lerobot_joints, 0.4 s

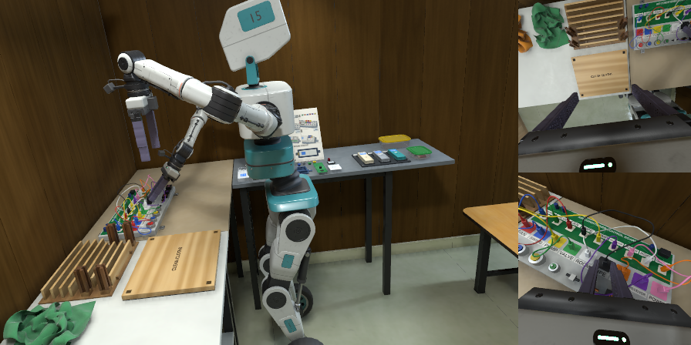R joints 83 35 -115 104 25 -47 84, 581 -95 847, 67 23 -71, 33 -94 1, 27. L joints 137 62 -108 91 -67 113 -149, 410 379 1189, 0 0 -100, 0 -100 0, 128. Torso joints 382. Base. Camera 100 1493 1481, -1 -94 -34, -99 5 -10
{"right_j1.pos": 83.1, "right_j2.pos": 35.1, "right_j3.pos": -114.5, "right_j4.pos": 103.5, "right_j5.pos": 25.2, "right_j6.pos": -46.6, "right_j7.pos": 84.2, "right_grip.pos": 21, "left_j1.pos": 136.8, "left_j2.pos": 61.6, "left_j3.pos": -107.6, "left_j4.pos": 91.4, "left_j5.pos": -67.1, "left_j6.pos": 113.2, "left_j7.pos": -148.7, "left_grip.pos": 100, "t1.pos": 382.2, "forward.pos": 0.0, "left.pos": 0.0, "turn_left.pos": 0.0}

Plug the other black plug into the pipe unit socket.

{"right_j1.pos": 90.7, "right_j2.pos": 42.2, "right_j3.pos": -114.1, "right_j4.pos": 117.7, "right_j5.pos": 30.4, "right_j6.pos": -53.1, "right_j7.pos": 82.8, "right_grip.pos": 21, "left_j1.pos": 136.8, "left_j2.pos": 61.6, "left_j3.pos": -107.6, "left_j4.pos": 91.4, "left_j5.pos": -67.1, "left_j6.pos": 113.3, "left_j7.pos": -148.7, "left_grip.pos": 100, "t1.pos": 381.6, "forward.pos": -0.1, "left.pos": 0.1, "turn_left.pos": 0.0}
